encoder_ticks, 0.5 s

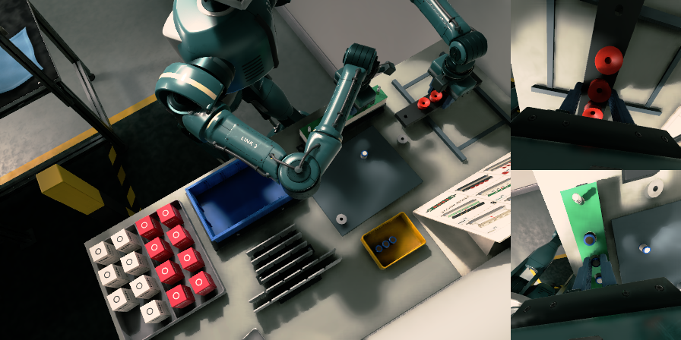R joints 88 15 -84 106 90 -96 34, 372 8 91, 0 0 -100, 83 -56 0, 16. L joints 89 23 -91 64 90 -88 96, 582 149 53, 0 0 -100, 82 -57 0, 48. Torso joints 351. Base. Camera 479 -546 1028, -26 28 -92, 89 43 -13
3052,2222,1092,3250,3072,960,2435,16,3059,2308,1012,2777,3067,1043,3146,48,351,0,0,2048

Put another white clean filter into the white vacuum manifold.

3052,2222,1091,3250,3071,961,2436,29,3061,2309,1013,2778,3067,1042,3147,38,351,0,0,2048
